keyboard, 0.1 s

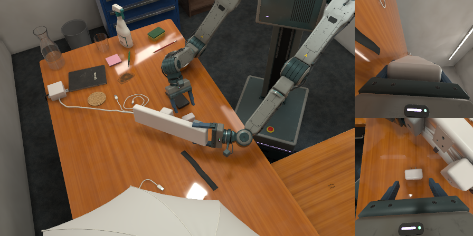R -71 1191 974, 22 87 -43, -89 -1 -46, 80. L -24 1170 802, -98 -1 18, 4 -99 17, 94. Camera 1282, -7 79 60, 100 9 0

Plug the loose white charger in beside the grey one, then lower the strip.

R> d1 f9 s3 k1 l1 L> x11
